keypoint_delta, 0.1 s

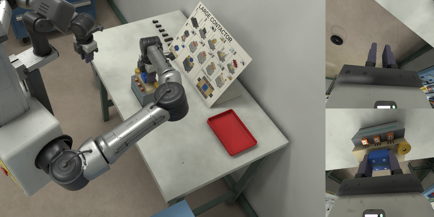R 31 1053 943, 0 100 0, 47 0 -88, 41. L -235 1013 989, 0 100 0, 74 0 -67, 18. Base. Camera 1188, 7 81 59, 100 -9 0

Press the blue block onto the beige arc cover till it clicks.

R500510500504500492496500508 L499500500 B500500500
